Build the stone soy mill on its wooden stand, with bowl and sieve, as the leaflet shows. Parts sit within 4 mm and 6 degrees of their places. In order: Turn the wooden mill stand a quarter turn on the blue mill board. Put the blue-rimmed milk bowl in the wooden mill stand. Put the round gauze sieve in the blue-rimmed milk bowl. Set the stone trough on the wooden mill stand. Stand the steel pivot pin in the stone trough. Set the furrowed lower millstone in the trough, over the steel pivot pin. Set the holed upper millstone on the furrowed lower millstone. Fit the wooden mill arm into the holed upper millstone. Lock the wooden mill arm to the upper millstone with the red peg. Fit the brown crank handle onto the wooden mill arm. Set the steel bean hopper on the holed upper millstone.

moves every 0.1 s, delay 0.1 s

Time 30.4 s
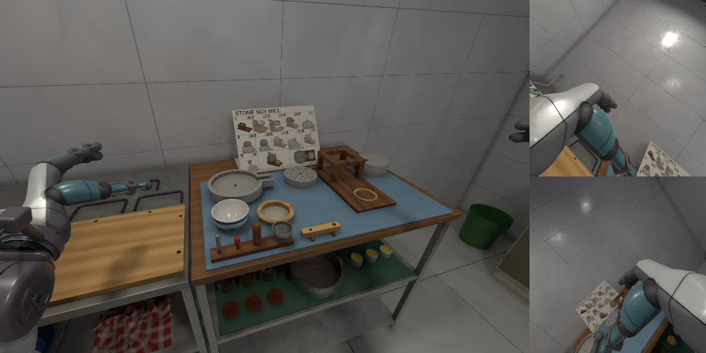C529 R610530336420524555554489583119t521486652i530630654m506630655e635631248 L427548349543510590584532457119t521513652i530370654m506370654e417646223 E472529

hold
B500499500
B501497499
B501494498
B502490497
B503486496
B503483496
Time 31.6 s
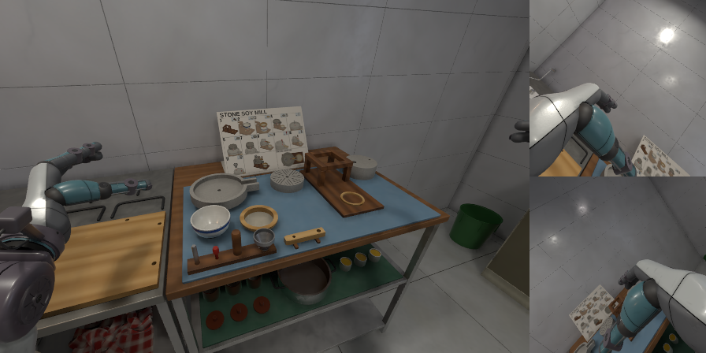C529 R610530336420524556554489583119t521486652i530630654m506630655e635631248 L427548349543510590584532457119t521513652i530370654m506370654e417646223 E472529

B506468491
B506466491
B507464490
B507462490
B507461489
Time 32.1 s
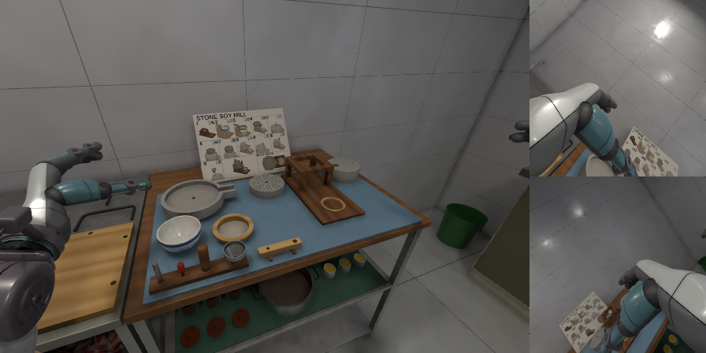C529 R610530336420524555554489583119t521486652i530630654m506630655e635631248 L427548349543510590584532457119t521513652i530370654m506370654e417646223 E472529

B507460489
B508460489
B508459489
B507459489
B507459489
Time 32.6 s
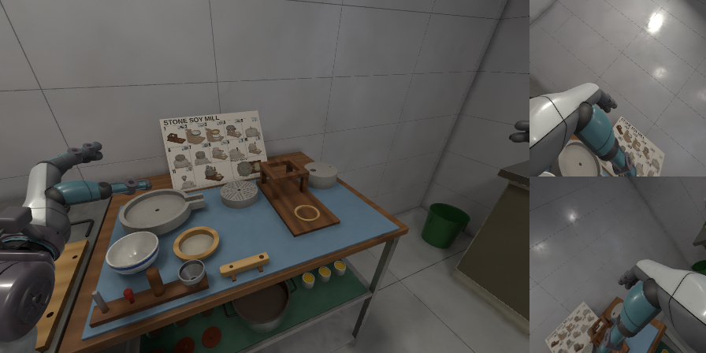C529 R610530336420524555554489583119t521486652i530630654m506630655e635631248 L427548349543510590584532457119t521513652i530370654m506370654e417646223 E472529

B507460489
B508461489
B507462489
B507463490
B507465490
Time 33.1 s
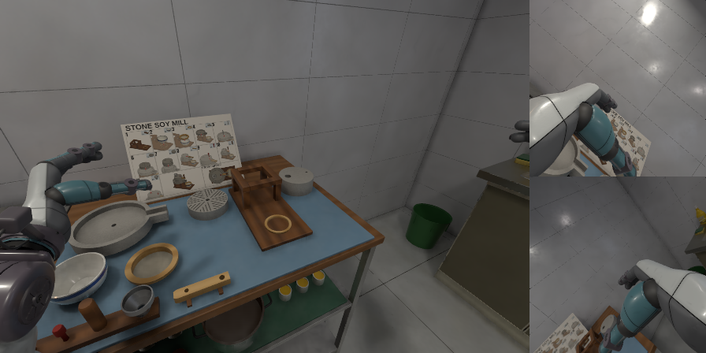C529 R610530336420524555554489583119t521486652i530630654m506630655e635631247 L427548349543510590584532457119t521513652i530370654m506370654e417646222 E472529

B506467491
B506469491
B505470492
B505473493
B505476494
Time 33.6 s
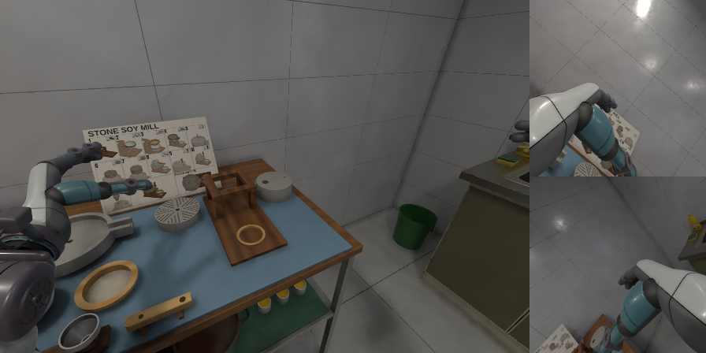C529 R610530336420524555554489583119t521486652i530630654m506630655e635631248 L427548349543510590584532457119t521513652i530370654m506370654e417646223 E472529

B504479494
B503482495
B503485496
B503488497
B502491497
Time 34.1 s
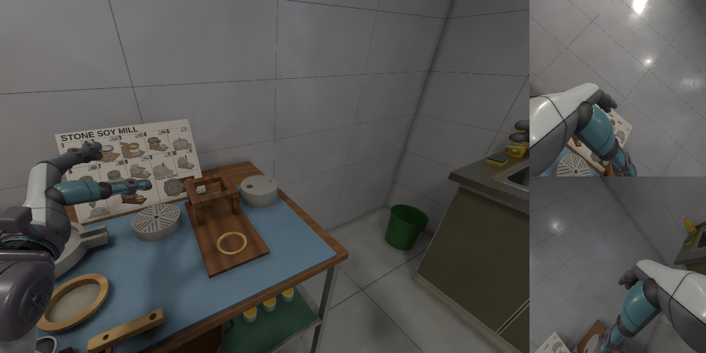C529 R610530336420524555554489583119t521486652i530630654m506630655e634631248 L427548349543510590584532457119t521513652i530370654m506370654e417646223 E472529

B501495498
hold
hold
hold
hold
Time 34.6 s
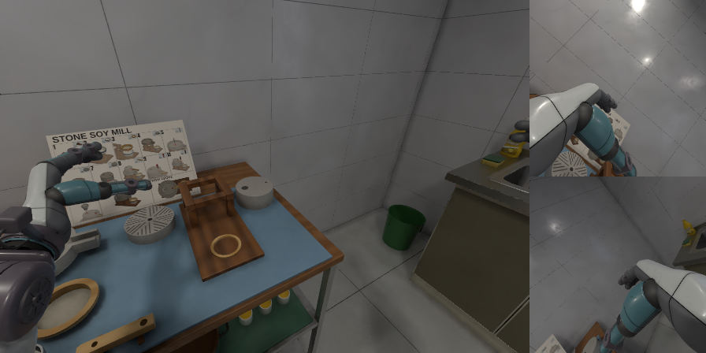C529 R610530336420524555554489583119t521486652i530630654m506630655e635631248 L427548349543510590584532457119t521513652i530370654m506370654e417646223 E472529

hold
hold
hold
hold
E510506
E536522
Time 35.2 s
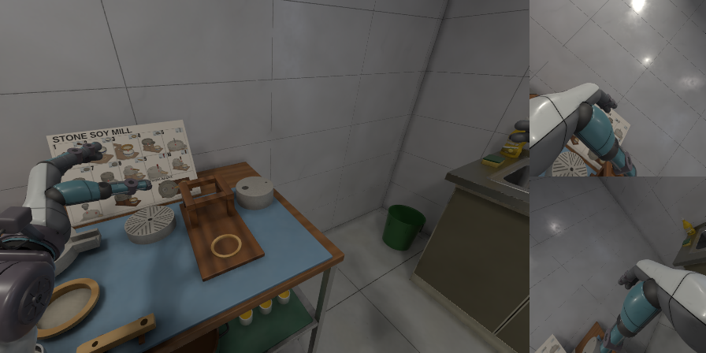C529 R610530336420524556555489583119t521486652i530630654m506630655e635631247 L427548349543510590584532456119t521513652i530370654m506370654e417646223 E472529

E567541
E591555
E595558
E577546
hold
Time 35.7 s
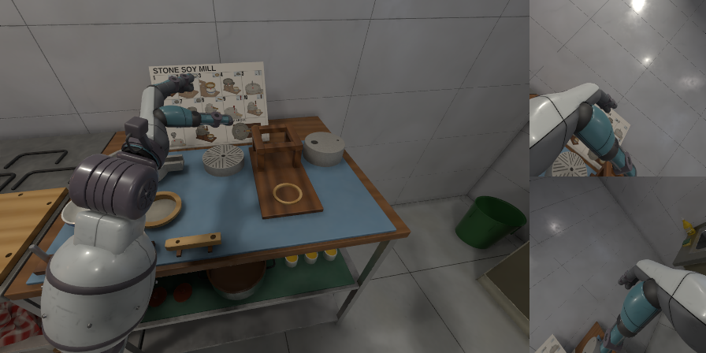C541 R642526291446524581581489558119t521486652i530630654m506630655e632626200 L475544370572510568563532429119t521513652i530370654m506370654e420642255 E493542

hold
hold
hold
hold
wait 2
R500499500 L500498500e504500499
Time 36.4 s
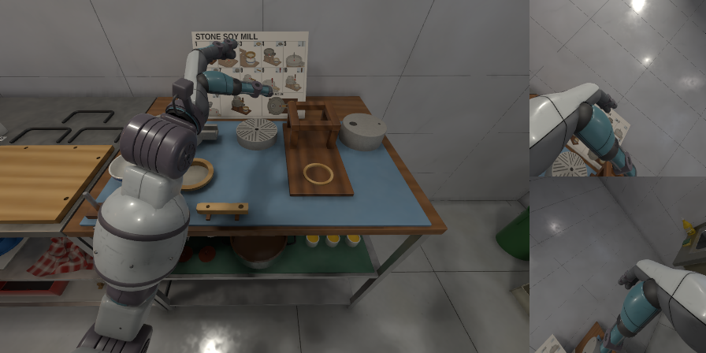C545 R648524276455524586587489548119t521486652i530630654m506630655e628625186 L491543372580510560554532422119t521513652i530370654m506370654e424640265 E500546

R500494500e500493492 L500494500e515499498
R500488499e500485486 L500487499e524495496
R500481498e500479485 L500481499e526488495
R500476499501500500500e502474487 L500475499e525482497
R500472500e506471489 L500471500e525480501
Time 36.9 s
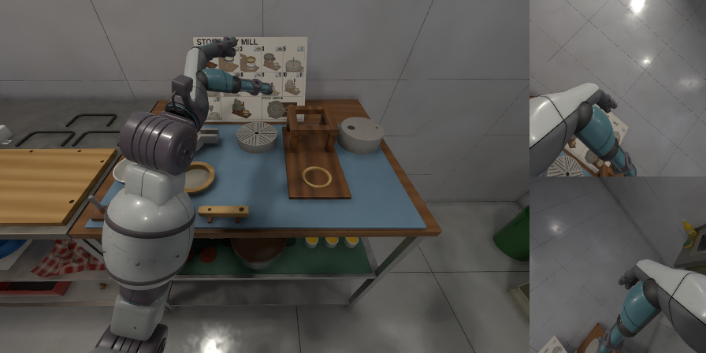C545 R648524277455524586587489548119t521486652i530630654m506630655e628625183 L491542374580510560554532422119t521513652i530370654m506370654e432644266 E500546

R500473500e506472492 L500473501500500500500e521479502
R500476500e504475494 L500476500e515480499
R500478500e501478496 L500479500e512480497
R500477500e502477496 L500477500e513479498
R500477500e502477496 L500476500e512478498
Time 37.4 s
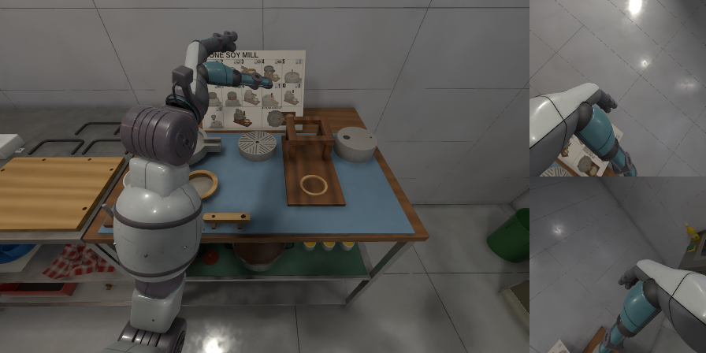C545 R648522279455523586587488548119t521486652i530630654m506630655e631623182 L491540376580510559554532422119t521513652i530370654m506370654e441644269 E500546

R500478500e501478497 L500477500e511478497
R500478500e500478497 L500478500e511478496
R500478500e500478497 L500478500e511478495
R500478500e500477496 L500478500e511477495
R500478500e501477496 L500479500e512477494
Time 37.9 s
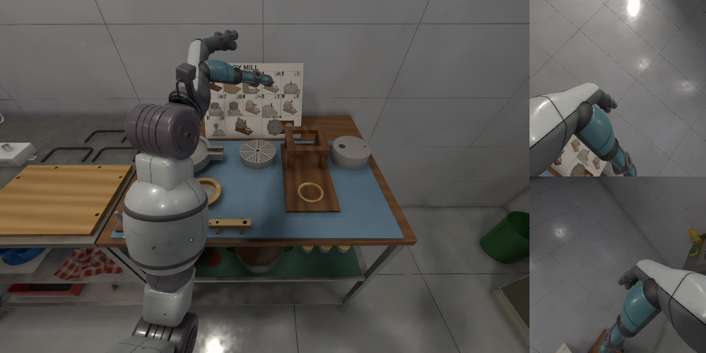C545 R648523283455523586587488548119t521486652i530630654m506630655e632623184 L491540380580510560554533422119t521513652i530370654m506370654e447645271 E500546

R500480500e499478496 L501481500e512478492
R500486501e494482495 L501488501e511480486
R500493501499500500500e494488494 L500496501e511488487
R500499501e498495495 L499502501e509496492
Le505501498
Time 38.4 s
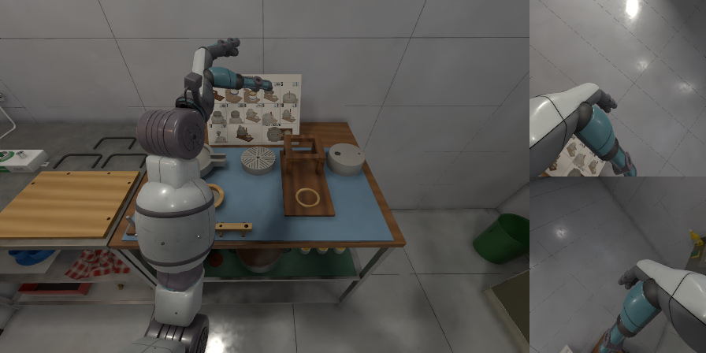C545 R648528288455524586587489548119t521486652i530630654m506630655e630625186 L491546385580510559554532422119t521513652i530370654m506370654e453646270 E500546

hold
hold
hold
Lt500501500i500498500
Lt500508497i500490496m500495498
Lt500518491i500482490m500489493
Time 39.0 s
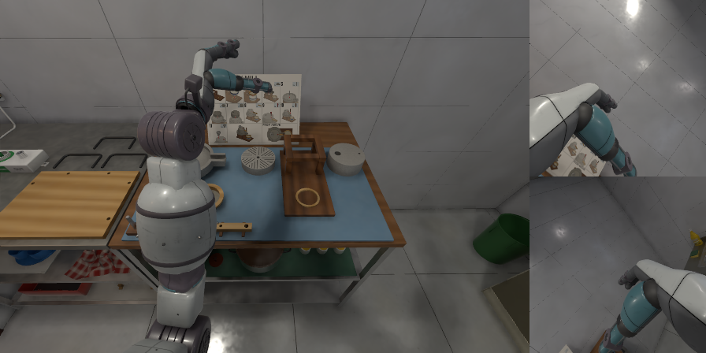C545 R648527288455524586587489548119t521486652i530630654m506630655e630624185 L491546385580510560554532422119t521514652i530370653m506370654e454646269 E500546

Lt501525483i500477483m500479485
Lt503523482i500480483m500477483
Lt499513488i500487486m500485487
Lt499507493i500492491m500491491
Lt498502497m500495495
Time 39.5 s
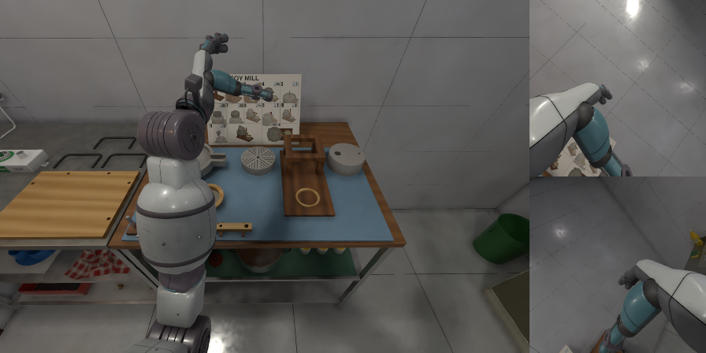C545 R648527288455524586587489548119t521486652i530630654m506630655e630624185 L491546385580510560554532422119t523543633i530343635m506345637e454646269 E500546

hold
hold
hold
Rt500499500i500502500
Rt500492497i500510496m500505498
Rt500482491i500520488m500513492
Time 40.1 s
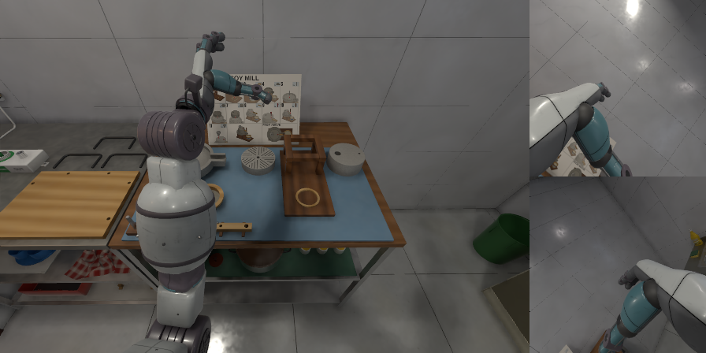C545 R648527288455524586587489548119t521486652i530630653m506630654e630624185 L491546385580510560554532422119t521545630i530340631m506340632e454646269 E500546

Rt502475483i500525481m500523483
Rt499478483i500521481m500524481
Rt499486487i500511489m500514488
Ri500505494m500508492
Rt500498496
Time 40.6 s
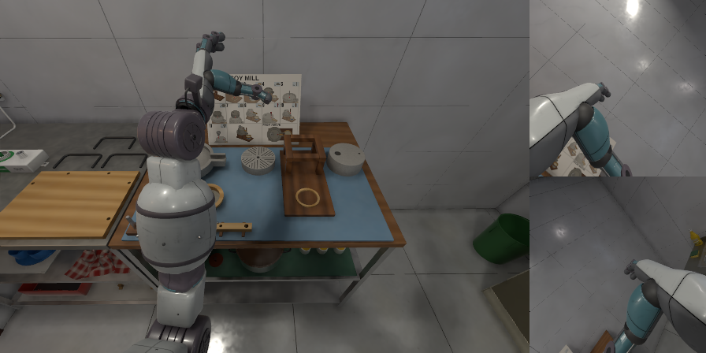C545 R648527288455524586587489548119t521457632i530658632m506657634e630624185 L491546385580510560554532422119t521545630i530340631m506340632e454646270 E500546

hold
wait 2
R499500501
R498500504500499499500
R497501508500497498500e503500506
R496502511500496497500e503501510
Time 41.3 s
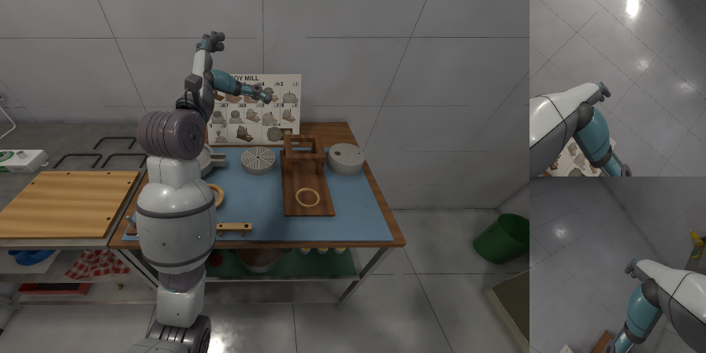C545 R647527288455524586587488549119t521456630i530659630m506660631e630624185 L491545385580510560554532422119t521545630i530340631m506340632e454646270 E500546

R494503515500495497500e504501512 L501500500
R491503518499494496500e505500514
R489503521499492495500e506499517
R487502523500491494500e507499519
R486503526500490493500e507499521
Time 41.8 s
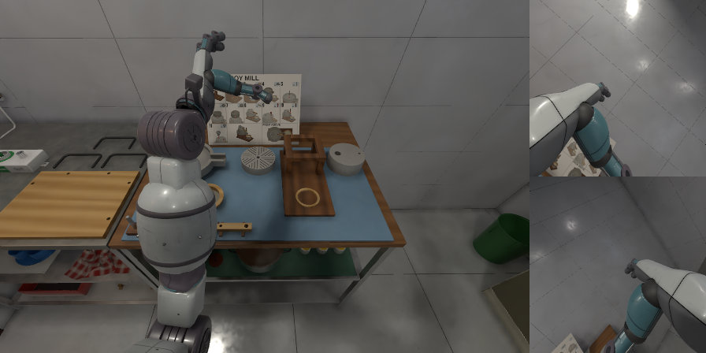C545 R643529296448528581580483558119t520456630i530659630m506660631e633624192 L491545384580510560554533422119t521545630i530340631m506340632e454646270 E500546

R483503529500490492500e508498523
R480503531501489491500e509497525
R478504532501488491500e509497526
R476503533501487490500e509495528
R474503534501487488500e509493530
